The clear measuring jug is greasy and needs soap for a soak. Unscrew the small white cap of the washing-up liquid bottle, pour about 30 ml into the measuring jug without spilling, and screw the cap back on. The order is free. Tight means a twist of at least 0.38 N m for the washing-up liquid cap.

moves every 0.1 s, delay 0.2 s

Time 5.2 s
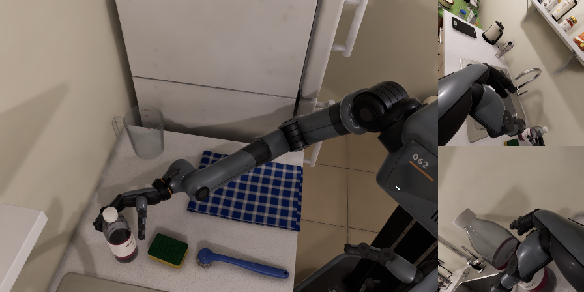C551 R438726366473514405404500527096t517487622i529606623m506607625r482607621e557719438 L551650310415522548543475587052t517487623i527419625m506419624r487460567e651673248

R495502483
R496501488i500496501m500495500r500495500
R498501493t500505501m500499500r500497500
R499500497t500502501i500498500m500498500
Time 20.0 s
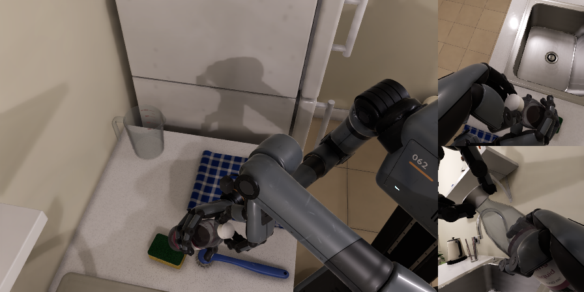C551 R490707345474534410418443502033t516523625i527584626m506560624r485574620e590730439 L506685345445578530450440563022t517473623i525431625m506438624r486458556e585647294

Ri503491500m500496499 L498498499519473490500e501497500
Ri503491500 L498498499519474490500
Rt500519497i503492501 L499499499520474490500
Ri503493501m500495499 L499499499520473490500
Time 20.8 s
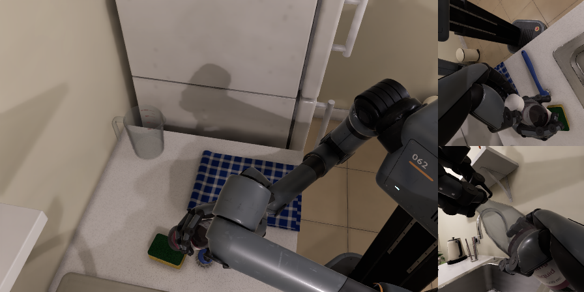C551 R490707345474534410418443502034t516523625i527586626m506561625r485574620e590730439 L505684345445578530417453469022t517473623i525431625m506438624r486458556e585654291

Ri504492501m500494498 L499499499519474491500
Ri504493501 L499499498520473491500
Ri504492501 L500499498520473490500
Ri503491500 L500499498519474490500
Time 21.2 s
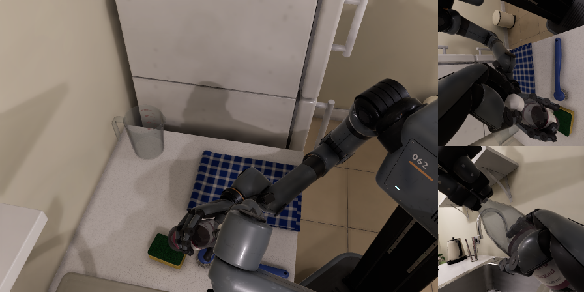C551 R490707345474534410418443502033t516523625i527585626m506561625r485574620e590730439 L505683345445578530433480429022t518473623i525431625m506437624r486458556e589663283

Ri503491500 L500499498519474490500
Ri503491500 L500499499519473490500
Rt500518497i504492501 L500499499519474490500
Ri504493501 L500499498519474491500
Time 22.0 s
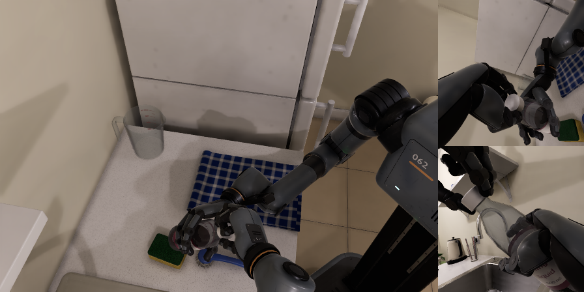C551 R490706345474534410418443502033t517523625i527585626m506561624r485574620e591729438 L505684343445578530509541409022t518473623i525431625m506438624r486458556e605682270

Ri504490500 L501500500518475490500e514496486
Ri504490500 L501500500517477491500
Ri504490500 L502500502515480492500e507491491
Ri504492501 L503499504513484493500e504537515
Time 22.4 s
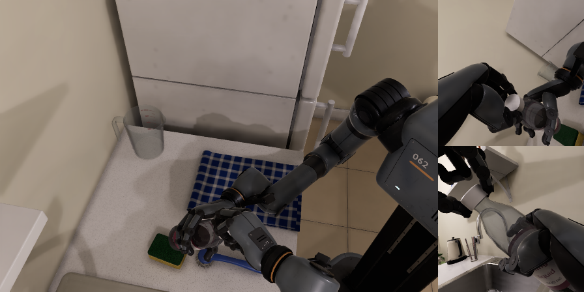C551 R490707345474534410418443502033t517523625i527585626m506561624r485574620e591730438 L505684343445578530548559435022t518473623i525432625m506438624r486458556e612680263

Ri504493501 L501498501510487495500e503577543
Ri504492501 L500498495506490496500e503560540
Ri504491501 L501496494e501525520
Ri504491501 L504494496e501509507
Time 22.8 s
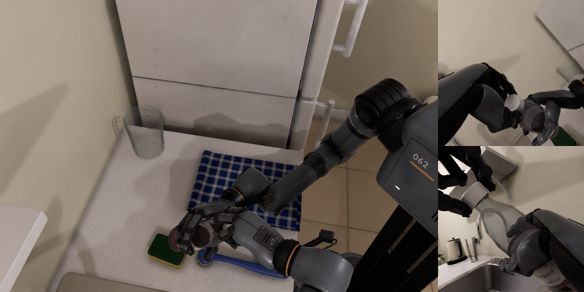C551 R490706345474534410418443502033t517523625i527585626m506561624r485574620e591730439 L506684344445577531565563459022t517473623i525432625m506438624r486458556e613700275

Rt499518497i504490500 L506492496e501506504
Ri504490500 L507491497e501505504
Ri504491501 L506492498e501504504
Ri504493501 L504496499e501503502
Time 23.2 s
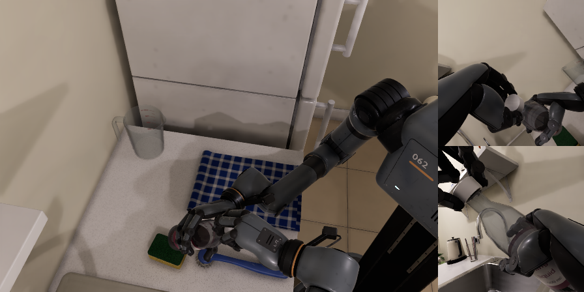C551 R490707345474534410418442502033t515523625i527584626m506561624r485574620e591730438 L507681342445578530567563460022t517473623i525432625m506438624r486458556e614703277

Ri504492501 L502499499
Ri504491500
Ri504491500
Ri504491501 L501499500
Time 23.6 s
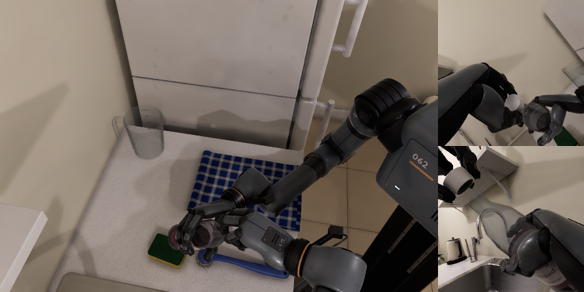C551 R490707345474534410419442502033t515523625i527585626m506561624r485574620e591730438 L509679341445578530567563460022t517473623i525432625m506438624r486458556e614704278

Rt502518498i504493501 L502497500e500502503
Ri504492501 L503495499e500505506
R499499503500500499500i503491500 L506492497e500507508
R498500508498501497500i503491500 L509489495e500508509
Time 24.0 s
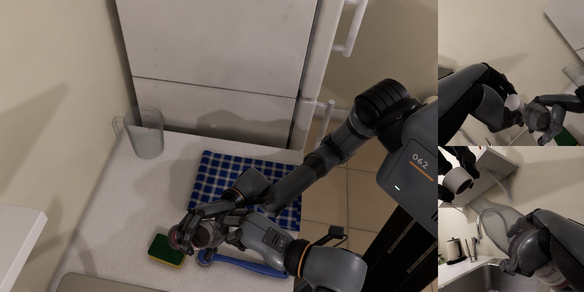C551 R490706345474534410419442502034t515522625i527585626m506561624r485574620e591730438 L509678341445578530567563460022t517473623i525432625m506438624r486458556e614705279

R496499515496502494500i503491500 L510487495t502473491m500509497e499508511
R493499521494504491500i504493500 L510487496e499507511
R491500526493505488500i504493501 L507490497e499504506
R490500529492505486500i504493501 L505494498
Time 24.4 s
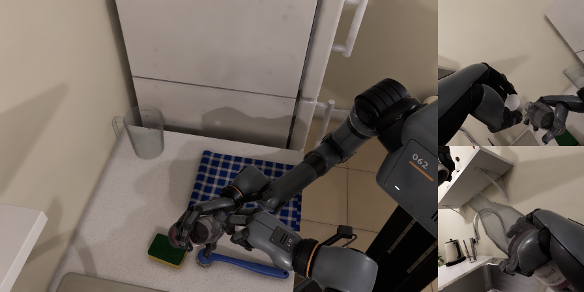C551 R488707350474532409415448506034t515522625i527583626m506561624r485574620e593729440 L512674339445578530567563460022t517473623i525432625m506437624r486458556e613708283

R490500529491505486500i504493501 L502497498
R490500529491506487500i503491500
R490500528492506486500i503491500
R490500528492506486500i503491500
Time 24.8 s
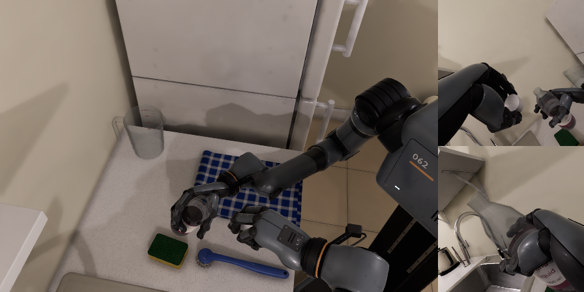C551 R484707362473524407407469519035t515522625i527585626m506561624r485574620e596729441 L514671338445578530567563460022t516473623i525432625m506437625r486458556e613708284

R490500527491506486500i504493501
R490500526491506486500i504493501
R491499526492507486500t502519497i504493501
R491499526492507486500i503492500
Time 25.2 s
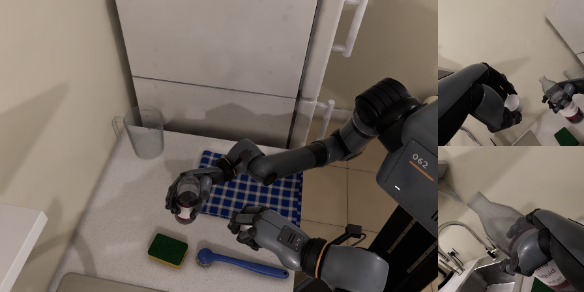C551 R479707374469518407405493530034t515522625i527584626m506561624r485574620e597729440 L514671338445578530567563460022t516473623i525432625m506437625r486458556e613708284

R491500525492506487500i503491500
R490500525492506486500i503492500
R490500525492507486500i504493501
R491499524492507486500i504493501
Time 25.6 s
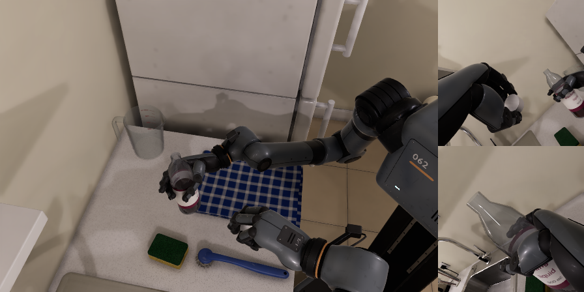C551 R474707386463512408409518538033t516523625i527583626m506561624r485574620e596730439 L514671338445578530567563460022t516473623i525432625m506437625r486458556e613708283

R491500523492506486500i504493501
R491499523492506486500t503518497i503491500
R491499523491507486500i503491500
R490500523491507486500i503491500
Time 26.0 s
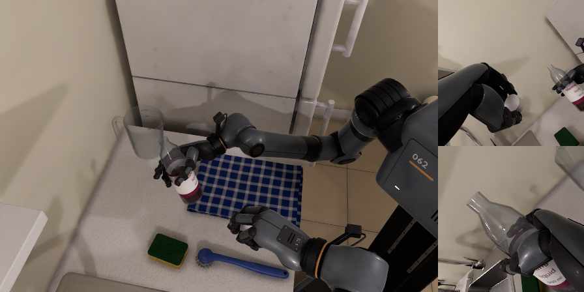C551 R470707397457509410420542543033t516523625i527585626m506561624r485574620e592730438 L514671338445578530567563460022t516473623i525432625m506437625r486458556e613708283

R490499523492507486500i504493501
R491499522492507485500i504493501e483496507
R491499522492507485500i504493501 Lt504474491m500510496
R490499522492507486500i503492501
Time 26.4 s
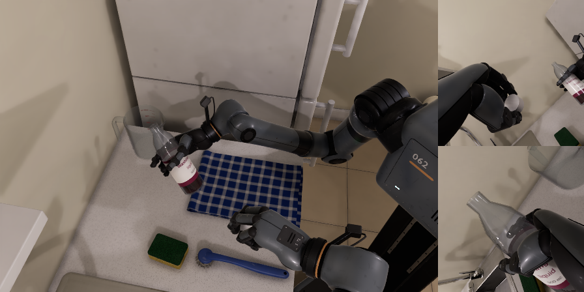C551 R465707407449506414436564543032t516524625i527584626m506561624r485574620e586729439 L514671338445578530567563460022t516473623i525432625m506437625r486458556e613708283

R490499522492507486500i503491501
R490499521492507486500i503491501
R490498521492507486500i503490500
R490498521492507486500i503490500
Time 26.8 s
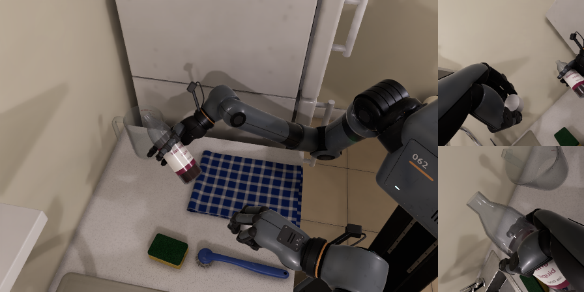C551 R460707417442507419456581539033t516523625i527586626m506561624r485574620e578727441 L514671338445578530567563460022t517473623i525432625m506437625r486458556e613708283

R490499520492507486500i503491500
R490499520492507486500i503492501
R491498518492506487500i503493501e481489507
R492498515493506489500i503492501e484489506
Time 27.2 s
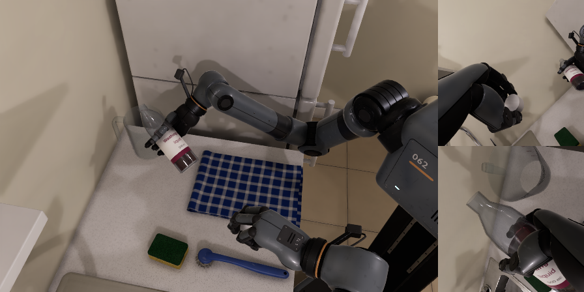C551 R455707426435510424478593531032t516524625i527584626m506561624r485574620e569723442 L514671338445578530567563460022t517473623i525432625m506437625r486458556e613708283

R495498510496504492500i503491501
R497498506498502495500i503490500
R499499502499501497500i503490500
R500499500499501498500i503490500
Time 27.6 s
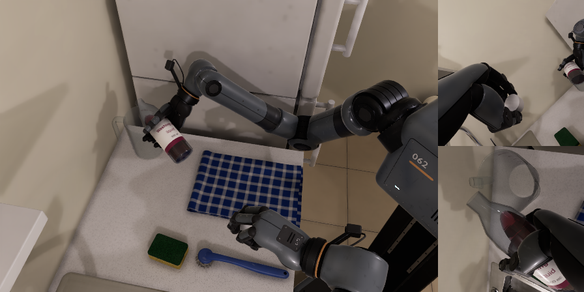C551 R452706432432513428493597523033t516523625i527586626m506561624r485574620e564720444 L514671338445578530567563460022t517473623i525432625m506437625r486458556e613708284

Ri503492501
Ri503493501
R501499500i503492501
R501498500499500499500i503491501
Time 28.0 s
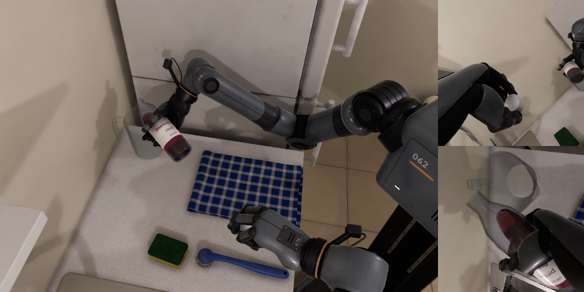C551 R451706433431513429495597522033t516523625i527585626m506561624r485574620e563720444 L514671338445578530567563460022t517473623i525432625m506437625r486458556e613708283

R502497500498500498500i503490500
R502495500497500497500i503490500
R502493500495500495500i503490500
R502492500493500494500i503492501
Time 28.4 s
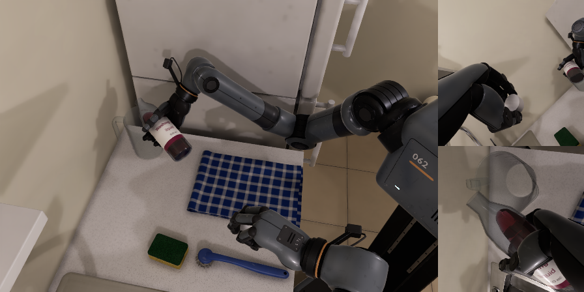C551 R452706433431513428497598520033t516524625i527585626m506561624r485574620e562719444 L514671338445578530567563460022t517473623i525432625m506437625r486458556e613708283

R501493500493500494500i503493501
R501494500493500494500t504531488i498471493m500475493r500496500
R501494501494500494500t504533486m500474493
R500496501496500496500t504533486i498472493r500496500
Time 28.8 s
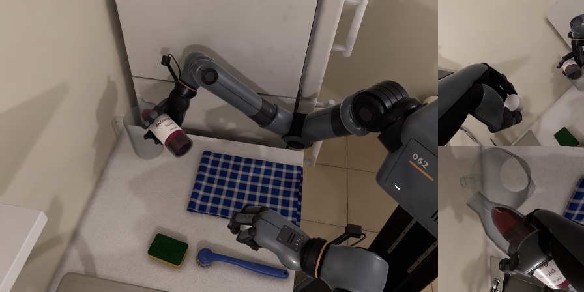C551 R452703433432511427505599510032t516524625i527585626m506561624r485573620e559717443 L514671338445578530567563460022t517473623i525432625m506437625r486458556e613708283

R500497500498500498500i499486497r500496500
hold
R501499500500500499500i499491498r500496499
R501499500
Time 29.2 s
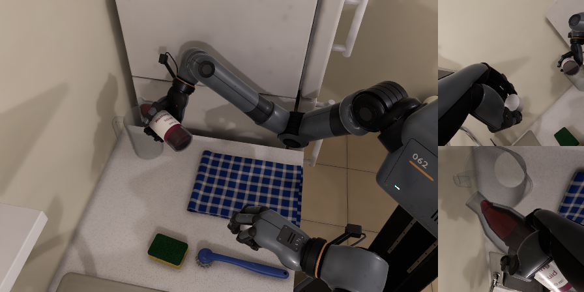C551 R452702433433510427510599505013t518528621i525562622m506553626r486568620e557716443 L514671338445578530567563460022t517473623i525432625m506437625r486458556e613708283

Rt503531489i499489497r500497500
hold
Rr500498500
Rr500497500
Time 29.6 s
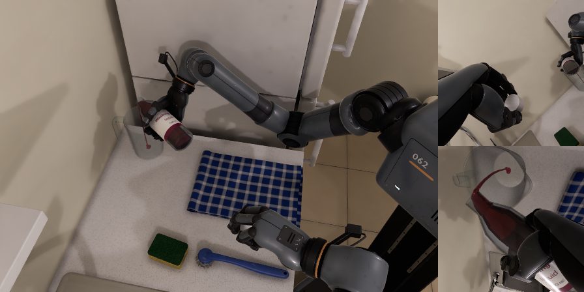C551 R452702433433510427510599505013t518528620i525562621m506553625r486564620e557716443 L514671338445578530567563460022t517473623i525432625m506437625r486458556e613708284

hold
hold
Rr500497499
hold
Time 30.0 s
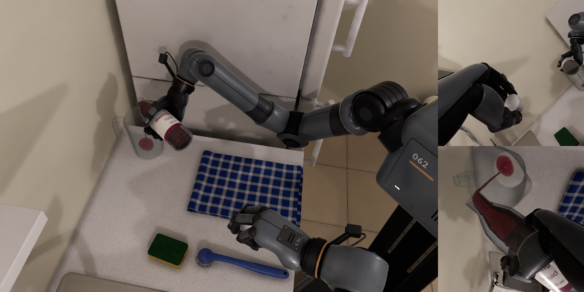C551 R452702433433510427510599505013t518528621i525562621m506553625r486562620e557716443 L514671338445578530567563460022t517473623i525432625m506437625r486458556e613708284

hold
hold
hold
hold
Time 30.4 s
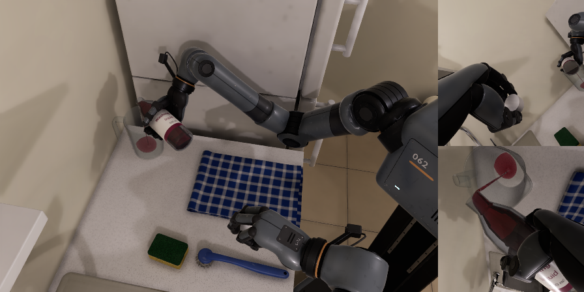C551 R452702433433510427510599505013t518527621i525562621m506552625r486560619e557716443 L514671338445578530567563460022t517473623i525432625m506437625r486458556e613708284

hold
hold
hold
R501501499503500503500
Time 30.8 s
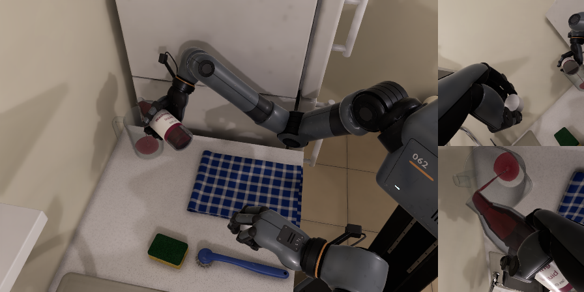C551 R452702433433510427510599505013t518527621i525562621m506552625r486560619e557716443 L514671338445578530567563460022t517473623i525432625m506437625r486458556e613708284

R502503499507500506500
R502505499509500507500
R501505498509500507500
R501504499506500505500
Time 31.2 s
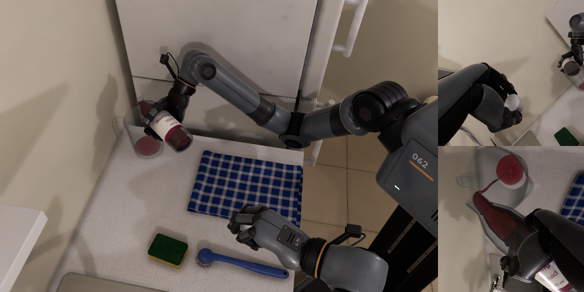C551 R452703433432511427504599511013t518527621i525562621m506552625r486560619e560718443 L514671338445578530567563460022t517473623i525432625m506437625r486458556e613708284

R501502500504500503500
R500502500503500502500
R500501500503500502500
R501500500
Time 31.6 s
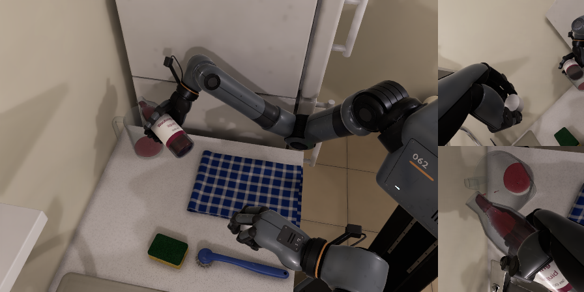C551 R452705433431513429497598520013t518527621i525561621m506552625r486560619e563720444 L514671338445578530567563460022t517473623i525432625m506437625r486458556e613708284

hold
hold
hold
hold
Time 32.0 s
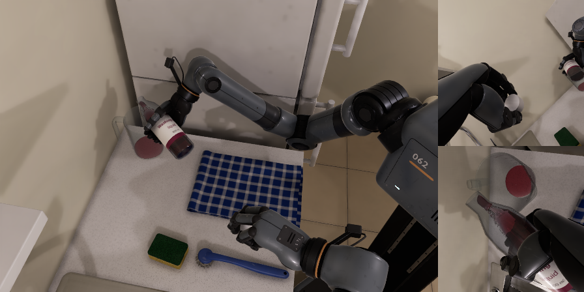C551 R452705433431513429495597522013t518527621i525561621m506552625r486560619e564720444 L514671338445578530567563460022t517473623i525432625m506437625r486458556e613708284

hold
hold
hold
hold
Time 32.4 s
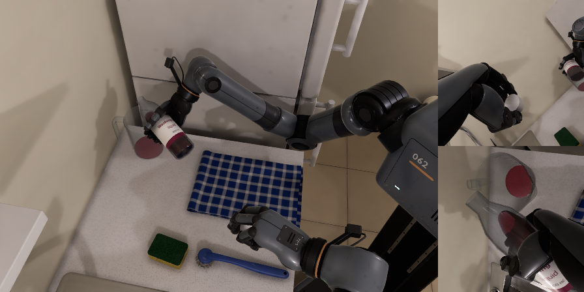C551 R452705433431513429495597522013t518527621i525561621m506552625r486560619e564720444 L514671338445578530567563460022t517473623i525432625m506437625r486458556e613708283

Lt504473491
hold
hold
R502499497501499501500
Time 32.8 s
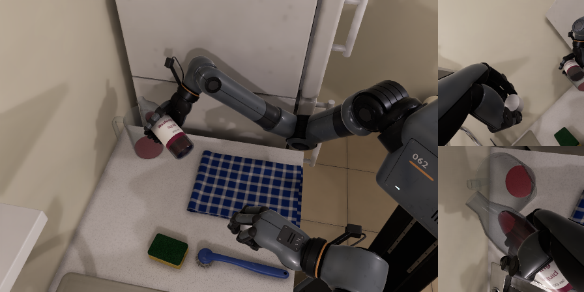C551 R452705433431513429495597522013t518527621i525561621m506552625r486560619e564720444 L514671338445578530567563460022t517473623i525432625m506437625r486458556e613708283

R503499494502499503500
R506500489504497506500
R508500484506495509500
R509500480508495511500
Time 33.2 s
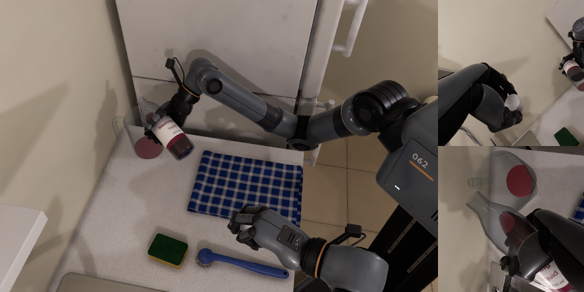C551 R453705431431512428491597525013t518527621i525561621m506552625r486560619e566721443 L514671338445578530567563460022t518473623i525432625m506437625r486458556e613708284

R511500477509494513500
R511500476509493513500
R511500476509493513500
R511500476509493513500
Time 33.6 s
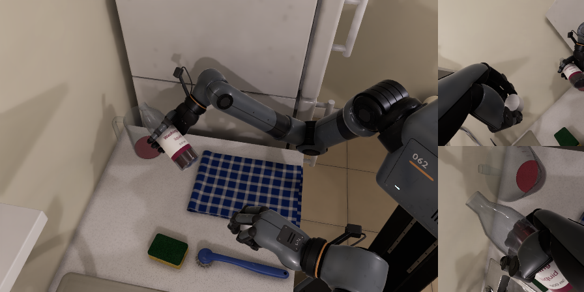C551 R457706422436510424471589535013t518527621i525561621m506552625r486560619e574726441 L514671338445578530567563460022t518473623i525432625m506437625r486458556e613708284

R511500476509493513500e520506499
R511499477509494513500e520505499
R512499477509494513500
R512499476509493513500
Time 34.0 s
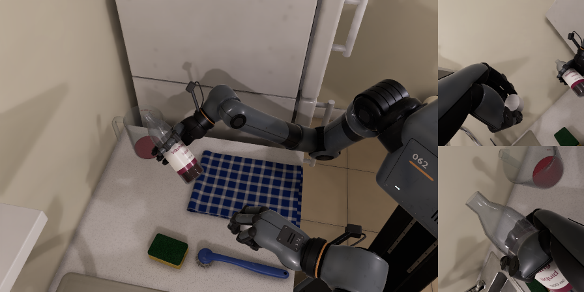C551 R462706411442509419450575543013t518527621i525561621m506552625r486560619e583728440 L514672338445578530567563460022t518473623i525432625m506437625r486458556e613708283

R511500476509493513500 L501500500
R511500477509493513500
R511500477509493513500
R511500476509493513500
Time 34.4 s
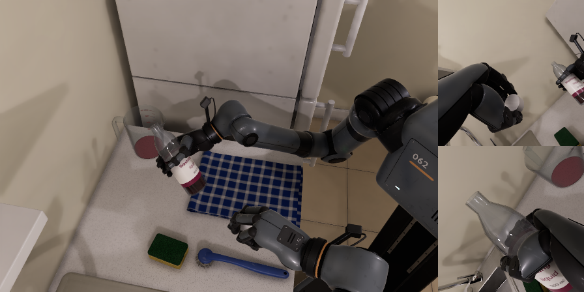C551 R467706400449509415432556547013t518527621i525561621m506552625r486560619e590730438 L514671338445578530567563460022t518473623i525432625m506437625r486458556e613708284

R511499476509494514500
R511499477509494513500
R511499477509493513500
R511500476509493513500
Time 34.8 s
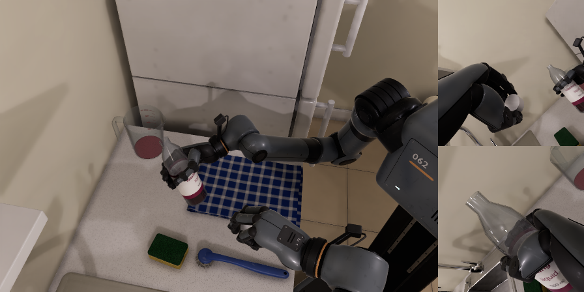C551 R472706390455511411418533546013t518527621i525561621m506552625r486560619e596730437 L514672338445578530567563460022t518473623i525432625m506437625r486458556e613708284

R510500476509493513500
R510499477510493513500
R511499477510493513500
R512500476509493514500
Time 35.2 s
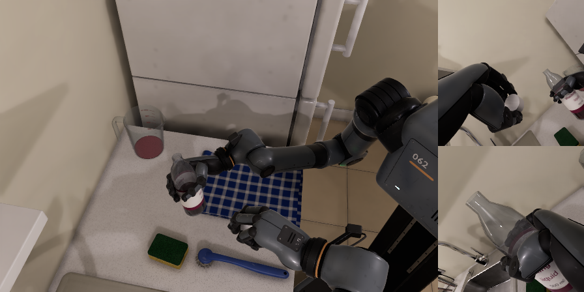C551 R477707379462516409409509540013t518527621i525561621m506552625r486560619e598730438 L514671338445578530567563460022t518473623i525432625m506437625r486458556e613708284

R511500476509494514500
R511499477510494513500
R511498477510493513500
R511499477509493514500
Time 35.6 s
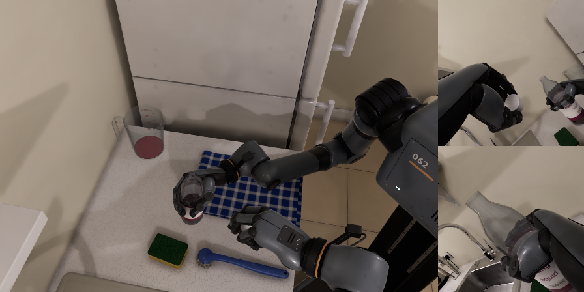C551 R482707369466522408406484531013t518527621i525561621m506552625r486560619e599729439 L514671338445578530567563460022t518473623i525432625m506437625r486458556e613708284

R511499476509493514500
R511499476510493513500 L499502501
R511499477510494513500 L497505502
R510499479509494512500 L494509504
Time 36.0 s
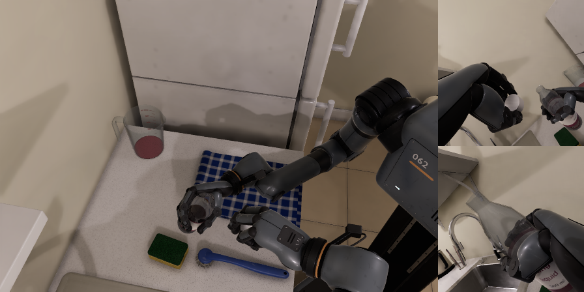C551 R487707358471528409409461517013t518527621i525561621m506552625r486560619e596729441 L514672338445578530567563460022t518473623i525432625m506437625r486458556e613708284

R509499482507495510500 L492512505
R506499488505496507500 L491512505
R504499493504498505500 L492512505t502473490
R502499497 L494508503
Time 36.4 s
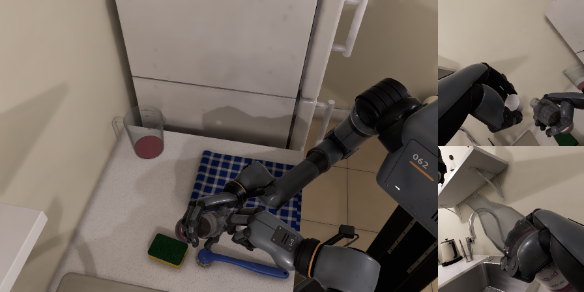C551 R491707349473534410417445505013t518527621i525561621m506552625r486560619e593728442 L511676340445578530567563460022t518473623i525432625m506437625r486458556e613710286

R501499499501499501500 L497505501
hold
hold
L501499501
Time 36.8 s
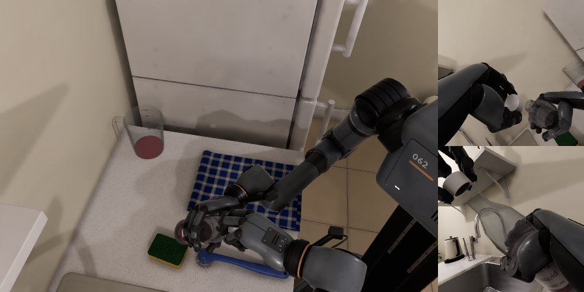C551 R492707348473536411418442502013t518527621i525561621m506552625r486560619e592728443 L509679341445578530567563460022t517473623i525432625m506437625r486458556e613710287

hold
L501500501501501500500
L501501503503504495500
L501503504506508490500
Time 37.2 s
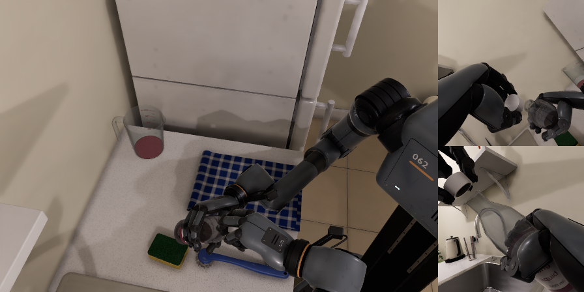C551 R492707348473535410418442502013t518527621i525561621m506552625r486560619e592728443 L509679341445578530567563460022t517473623i525432625m506437625r486458556e613711287

L497505503508511488500e489488497
L492506500507511489500e488484492
L493505499504506493500e492487492
L497503501e498494495
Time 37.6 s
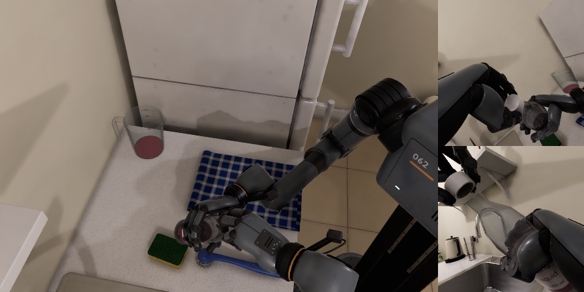C551 R492707348473535410418442502013t518527621i525561621m506552625r486560619e592728443 L508681343461581544570557457022t517473623i525432625m506437625r486458556e609706285

L502502503501500500500e501499497
L505502505
L505502505
L504501504
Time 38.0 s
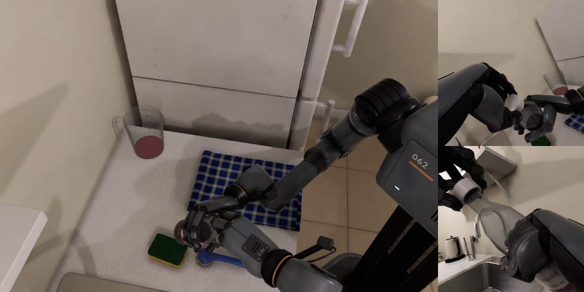C551 R492707348473536410418442502013t518527621i525561621m506552625r486560619e592728443 L508683344466581548571555456022t517473623i525432625m506437625r486458556e609705284

L503501502497497503500
L503501502495494507500
L503501503494492509500
L502501502494491510500t504474491e509511505
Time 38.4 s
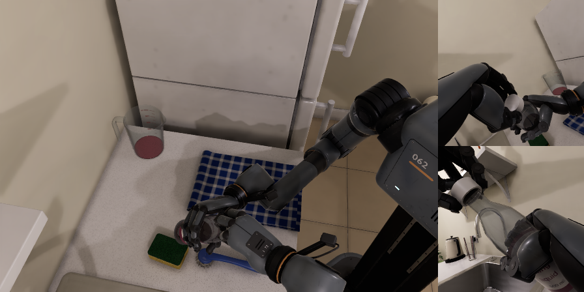C551 R491707348473535410418442502013t518527621i525561621m506552625r486560619e592728443 L509683345462581544570556457022t517473623i525432625m506437625r486458556e611706283

L500502501495493509500
L498502501496495506500
L497501501498497503500
L498501500
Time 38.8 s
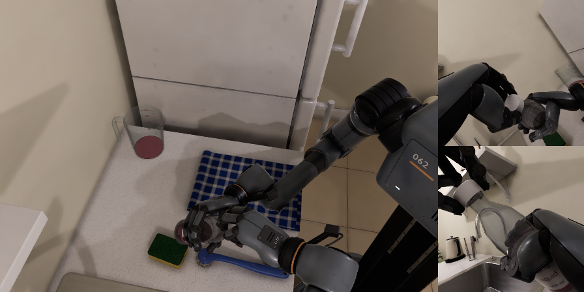C551 R492707348473535410418442502013t518527621i525561621m506552625r486560619e592728443 L508684346447578532567562460022t517473623i525432625m506437625r486458556e614710285

hold
hold
L500500500
hold
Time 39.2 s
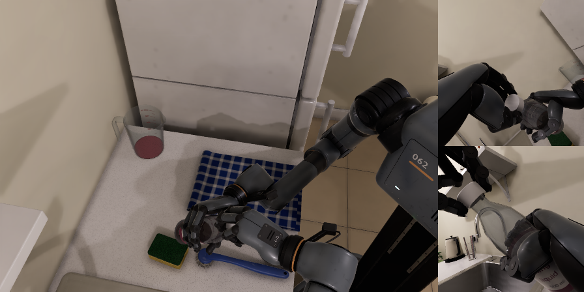C551 R492707348473536411418443502013t519527621i525561621m506552625r486560619e592728443 L508684346445578531567563460022t518473623i525432625m506437625r486458556e614710285

Lt503469488i498519494m500511495
Rt501532488r500499500 L499503500t504464484i498522492m500514493
L498505501499501501500t505463483i498523492m500515493
L498503501493508504500
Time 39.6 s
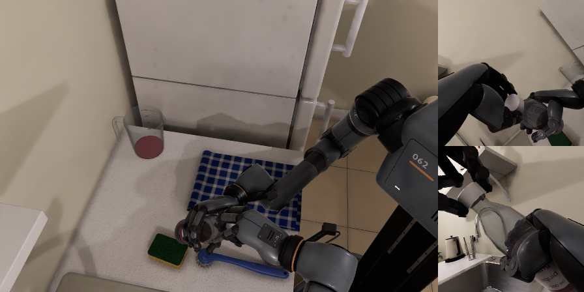C551 R492707348473536411418443502013t519527621i525561621m506552625r486559619e592728443 L507685346445578531567563460022t517473623i525432625m506438624r486458556e614710285

L499501501487517507500t505463483m500513494
L498500501480527511500
L498500500475535514500e479478498
L498500501472539516500
